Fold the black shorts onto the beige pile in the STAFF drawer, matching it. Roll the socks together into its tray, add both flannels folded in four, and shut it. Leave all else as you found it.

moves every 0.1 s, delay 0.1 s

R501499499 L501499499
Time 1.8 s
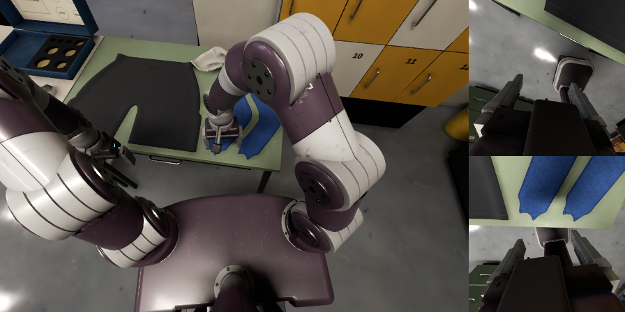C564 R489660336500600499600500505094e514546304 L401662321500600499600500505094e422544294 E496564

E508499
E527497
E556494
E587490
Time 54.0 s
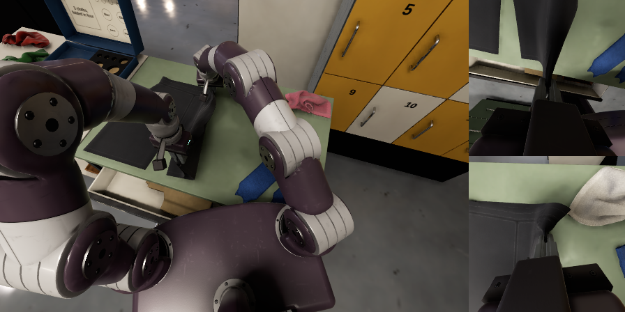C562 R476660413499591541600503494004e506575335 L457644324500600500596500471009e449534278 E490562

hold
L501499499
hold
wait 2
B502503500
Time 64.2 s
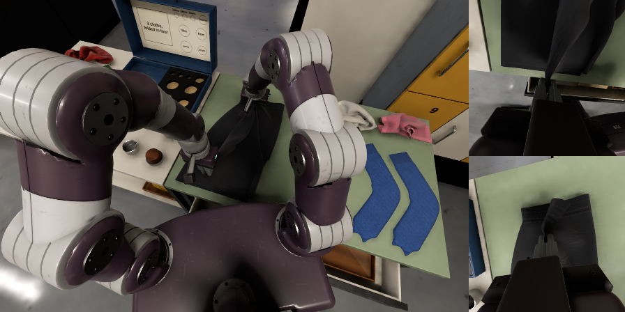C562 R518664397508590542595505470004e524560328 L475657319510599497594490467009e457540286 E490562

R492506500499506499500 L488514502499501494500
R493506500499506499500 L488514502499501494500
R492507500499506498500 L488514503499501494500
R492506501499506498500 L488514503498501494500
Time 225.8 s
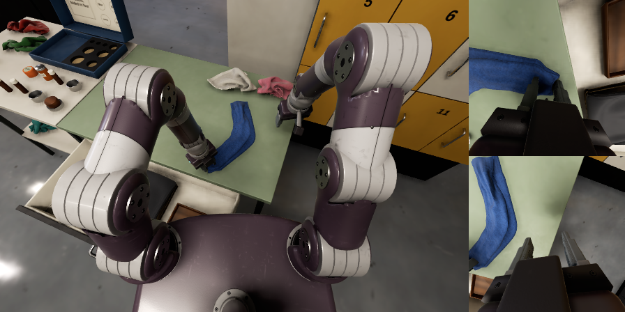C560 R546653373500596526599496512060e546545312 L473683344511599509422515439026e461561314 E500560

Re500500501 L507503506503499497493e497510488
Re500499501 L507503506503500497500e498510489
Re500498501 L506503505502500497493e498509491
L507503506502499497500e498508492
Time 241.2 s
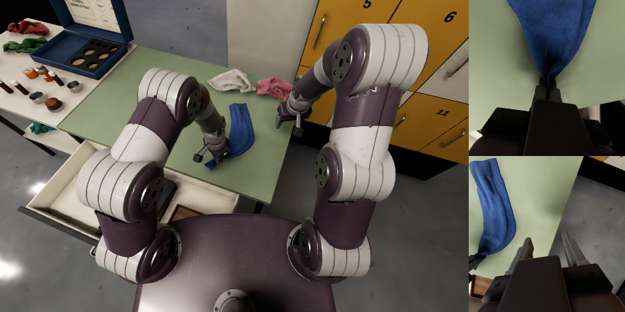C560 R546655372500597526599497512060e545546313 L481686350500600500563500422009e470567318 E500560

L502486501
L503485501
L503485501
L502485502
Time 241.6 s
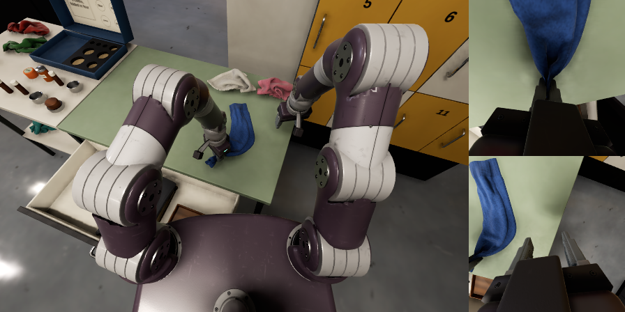C560 R546655372500597526599497512060e545546312 L483681351500600500563500422009e469563316 E500560

L502482504
L503479505
L504478505
L504477506
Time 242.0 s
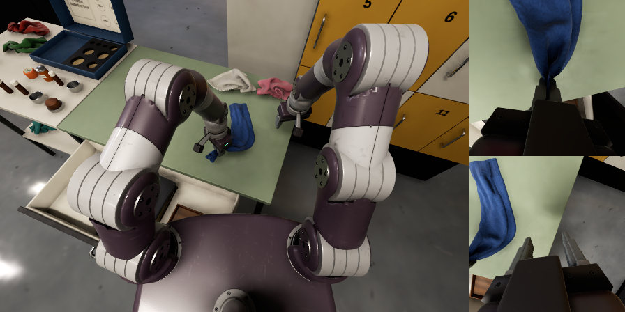C560 R546655372500597526599497512060e545546312 L484673353500600500563500422009e469559313 E500560

L504476506
L504477505
L504478505
L504477506
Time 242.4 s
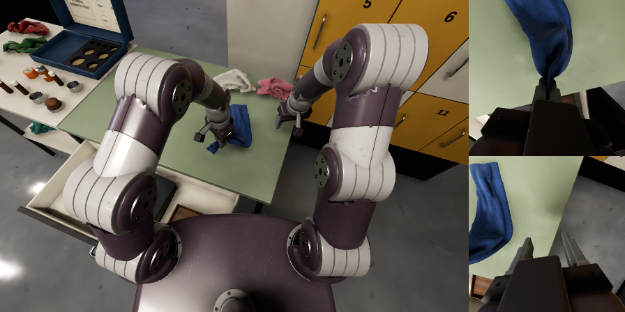C560 R546655372500597526599497512060e545546312 L486663356500600500563500422009e468555311 E500560

L504477506
L504478505
L502487502
hold
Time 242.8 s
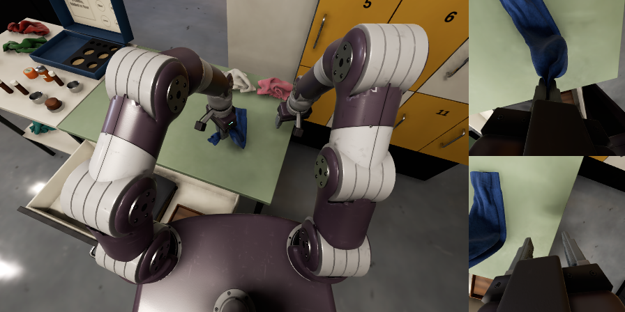C560 R546655372500597526599497512060e545546312 L488653359500600500563500422009e468551308 E500560

hold
hold
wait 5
R499498499 L499498499
R499494499 L499494499
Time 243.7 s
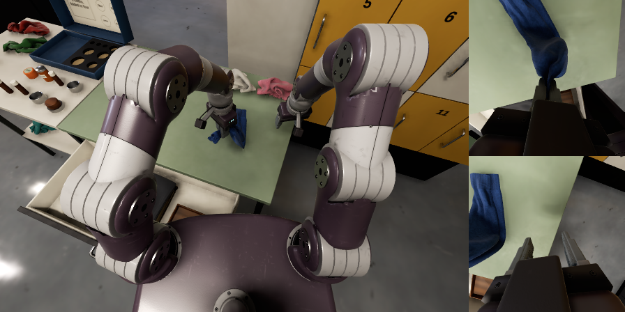C560 R546655372500597526599497512060e545546312 L488652359500600500563500422009e467551308 E500560

R500488499e500492499 L499489499e499490500
R500483499e500485501 L500483499e500483501
R500479499e500481501 L500479499e500480501
R500475499e500479499 L500476499e499479499
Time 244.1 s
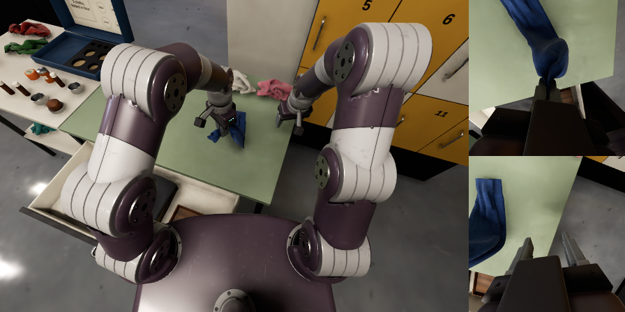C560 R546653372500597526599497512060e545545311 L488651359500600500563500422009e467550308 E500560

R499474499e500478498 L499474499e499478499
R499477499e500480500 L499477499e500479500
R500480499e500481501 L500480499e500481501
R500480499e500481501 L500480499e500481500
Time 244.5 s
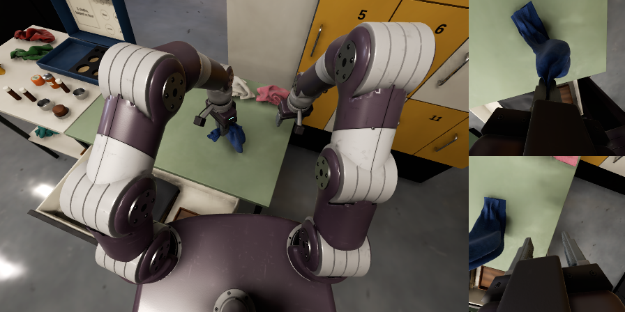C560 R546652372500596526599497512060e545544311 L488650359500600500563500422009e467550307 E500560

R500480499e500481502 L500480499e500481501
R499478499e500480501 L499478499e500479500
R499479499e500481501 L499479499e500479501
R499479499e500481501 L500480498e500480500
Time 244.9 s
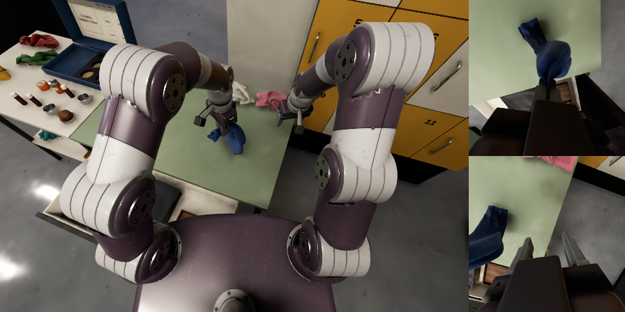C560 R546652372500597526599497512060e545544310 L488650359500600500563500422009e467550307 E500560

R500479499e500481501 L500479499e500480500
R500480499e500481502 L500480499e500481501
R500479499e500481501 L499479499e500480501
R499479499e500481501 L499479499e500480500
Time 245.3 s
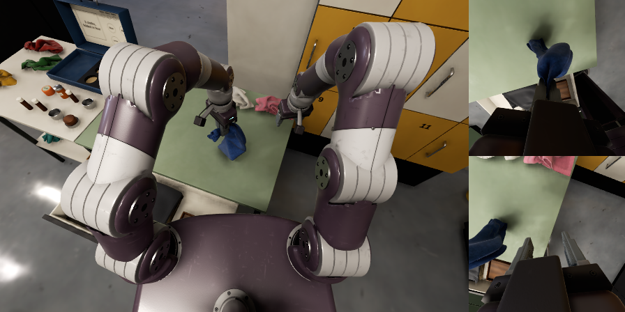C560 R546652372500597526599497512060e545544311 L488650359500600500563500422009e467550307 E500560

R499479499e500481501 L499479499e500481500
R500480499e500481501 L500480499e500481501
R500480499e500481501 L500480499e500481501
R500480499e500481501 L500480499e500481501
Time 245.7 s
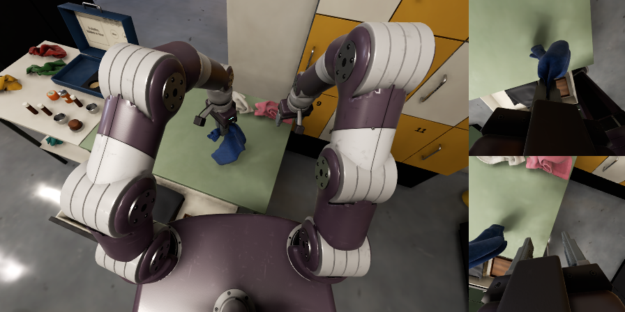C560 R546652372500597526599497512060e545544311 L488650359500600500563500422009e467550307 E500560

R499482498e500482502 L500482499e500481501
R499486498e500484505 L499487498e501484503
R499492499e500491504 L499492499e500490502
hold
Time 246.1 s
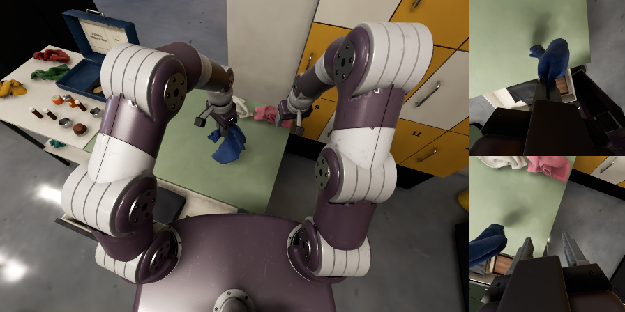C560 R546653372500597526599497512060e545545311 L488651359500600500563500422009e467550308 E500560

hold
hold
L500498498
hold
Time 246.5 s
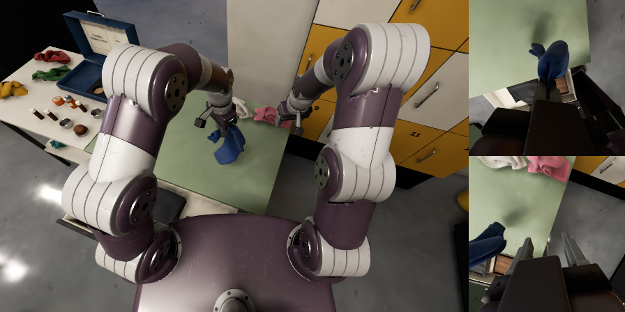C560 R546654372500597526599497512060e545545311 L488651359500600500563500422009e467550308 E500560

hold
hold
hold
hold
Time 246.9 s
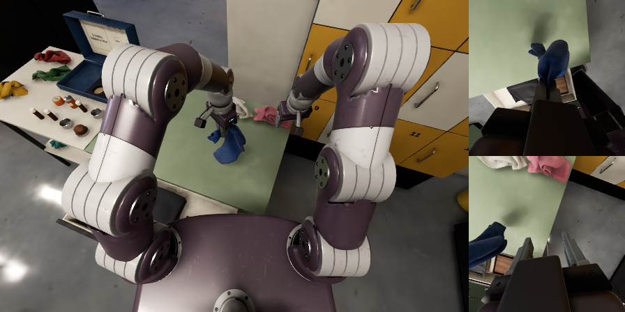C560 R546654372500597526599497512060e545545312 L488651359500600500563500422009e467550308 E500560

hold
hold
hold
hold
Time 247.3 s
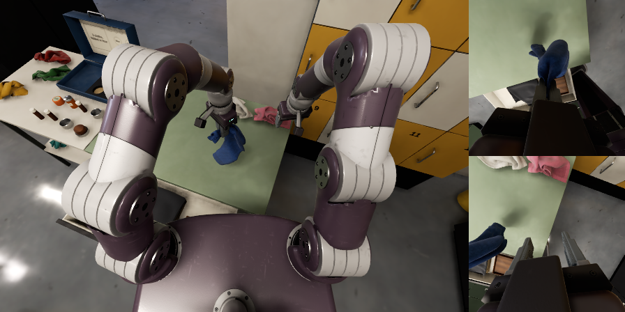C560 R546654372500597526599497512060e545545312 L488651359500600500563500422009e467550308 E500560

hold
hold
hold
hold
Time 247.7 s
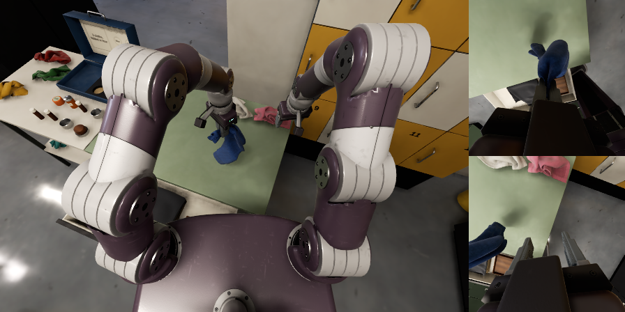C560 R546654372500597526599497512060e545545311 L488651359500600500563500422009e467550308 E500560

hold
hold
hold
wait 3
R500499499500500500534 L489496502501501500500
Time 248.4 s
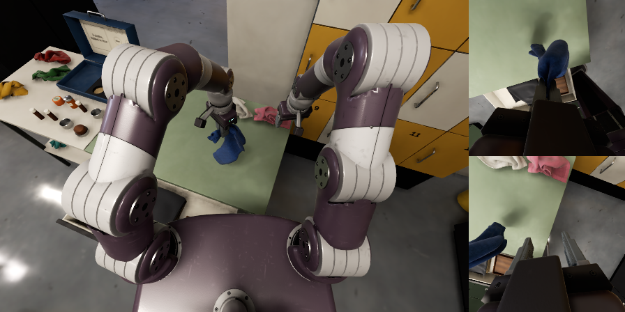C560 R546654372500597526599497512060e545545311 L488651359500600500563500422009e467550308 E500560

L479493506502501501500
L476492507
L476492507502500501500
L476492507502500502500
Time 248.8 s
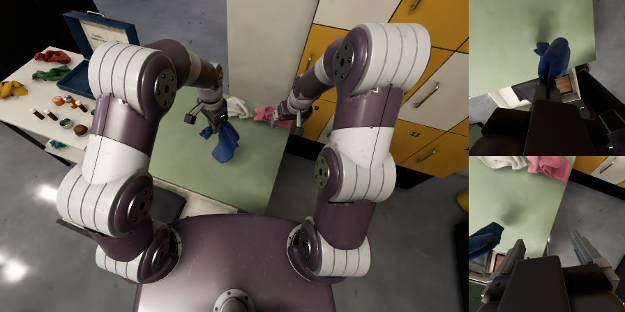C560 R546654372500597526599497512094e545545312 L480649362499600502562502422009e464549308 E500560

L476493507502500502500
L477493507
L477492507502500501500
L476492507502500502500
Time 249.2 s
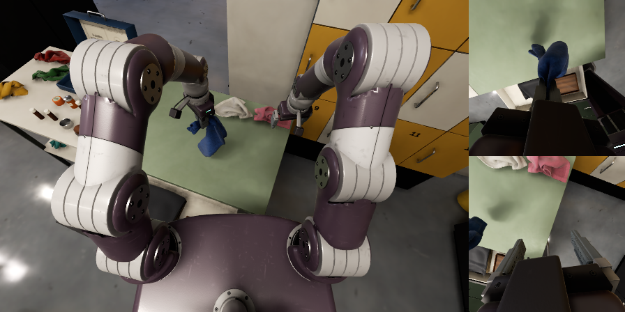C560 R546654372500597526599497512094e545545312 L469646366498600504562505422009e459548307 E500560

L476492506502500502500
L477492507502500502500
L477493507
L477493506502500502500
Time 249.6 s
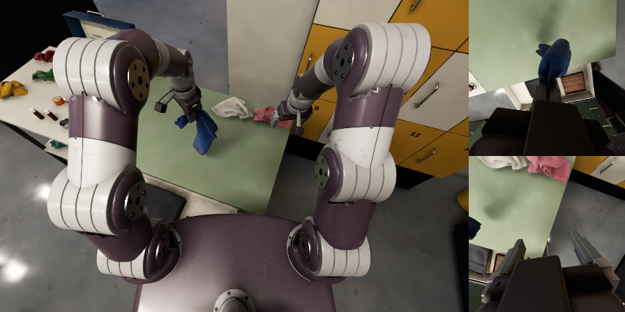C560 R546654372500597526599497512094e545545312 L459643370496600507562508422009e455547307 E500560

L477493506
L475494506502500501500
L474496505502500502500
L474497505
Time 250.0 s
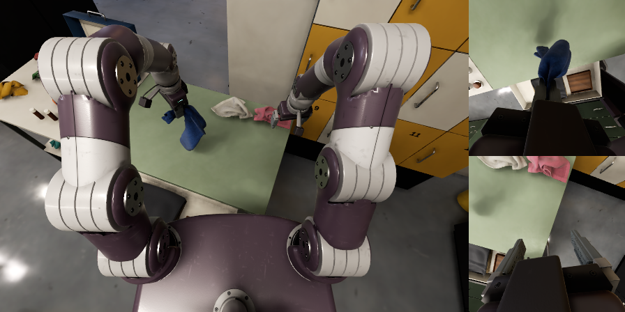C560 R546654372500597526599497512094e545545312 L448641373494599509562511422009e451547308 E500560

L474497505501501502500
L474498504502501502500
L474497504
L474497504502500501500
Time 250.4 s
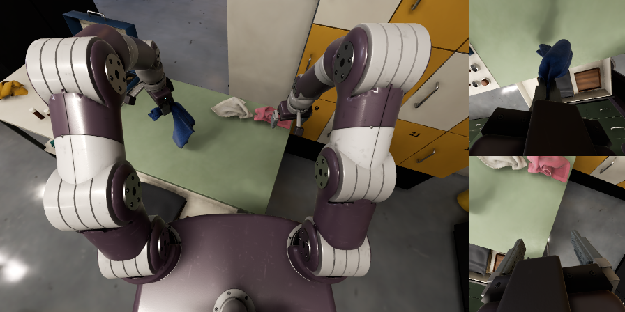C560 R546654372500597526599497512094e545545311 L437640375492599511561513422009e447547309 E500560

L474497505502500502500
L474497505502501502500
L474497505
L475497504502500502500
